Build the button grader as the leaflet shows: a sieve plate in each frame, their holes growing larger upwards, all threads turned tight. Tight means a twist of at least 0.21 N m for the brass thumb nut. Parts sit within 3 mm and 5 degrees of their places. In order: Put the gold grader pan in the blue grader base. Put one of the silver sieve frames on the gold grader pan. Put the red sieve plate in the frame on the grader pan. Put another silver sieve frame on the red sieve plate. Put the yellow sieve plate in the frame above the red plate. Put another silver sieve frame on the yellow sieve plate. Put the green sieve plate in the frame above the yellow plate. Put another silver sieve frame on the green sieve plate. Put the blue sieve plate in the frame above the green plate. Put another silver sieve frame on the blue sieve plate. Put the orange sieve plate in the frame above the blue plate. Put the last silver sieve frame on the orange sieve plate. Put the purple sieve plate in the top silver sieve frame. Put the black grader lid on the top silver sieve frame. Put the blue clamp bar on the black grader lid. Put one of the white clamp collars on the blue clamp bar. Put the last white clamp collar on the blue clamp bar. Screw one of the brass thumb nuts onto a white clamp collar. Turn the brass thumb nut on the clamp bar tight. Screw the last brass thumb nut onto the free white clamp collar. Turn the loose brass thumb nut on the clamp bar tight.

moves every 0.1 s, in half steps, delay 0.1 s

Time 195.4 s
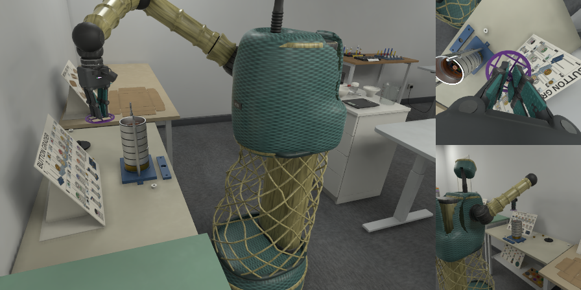C526 R409585489499600499437499422010e420498609

R531498612501494498500
R531500612503494497500
R529506611
R526518609501498498500
R525544594501498498500
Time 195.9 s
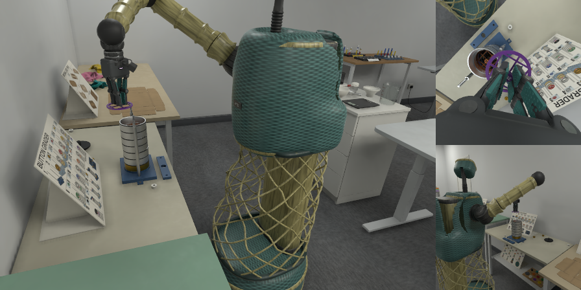C526 R416585516499600499441499420010e423498633

R520564575
R512570544
R506556515
R503530503
R503508500
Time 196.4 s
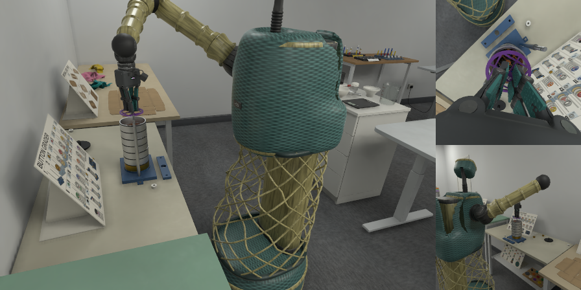C526 R420600532500600500441500419010e423506646

hold
R500500500
hold
hold
R501516498
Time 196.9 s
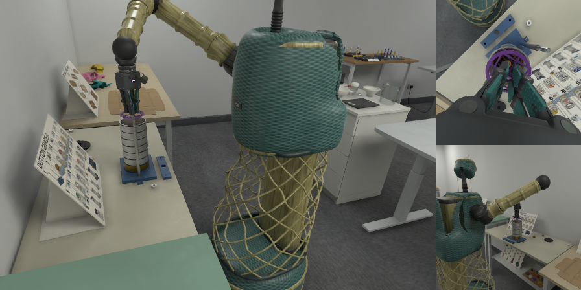C526 R420601532500600500441500419010e423506647

R500532500
R500540500
R500538500
R501536498
R501532498
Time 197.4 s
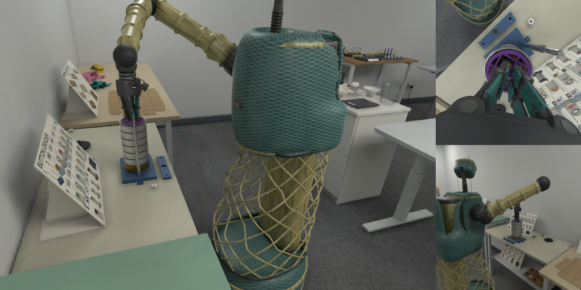C526 R420609532500600500441500419010e420509644

R501526498
R500518500
R502508501
hold
hold
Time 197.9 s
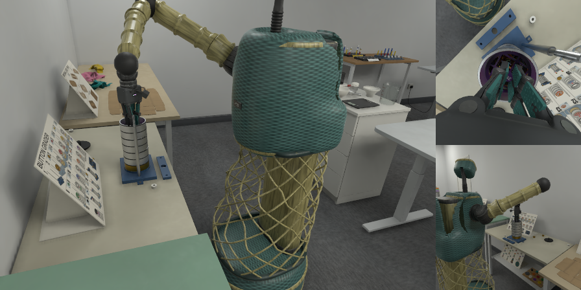C526 R420614532500600500441500419010e419510643

hold
R500500500500500500510
R500500500500500500506
hold
R501500498
hold
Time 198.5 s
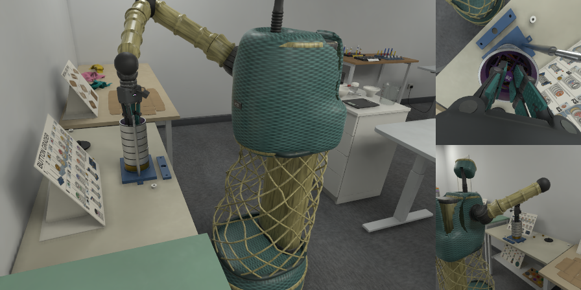C526 R420614532500600500441500419017e419510643

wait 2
R500476500500500500525
R500448500
R501416498
R497400500
R477404512
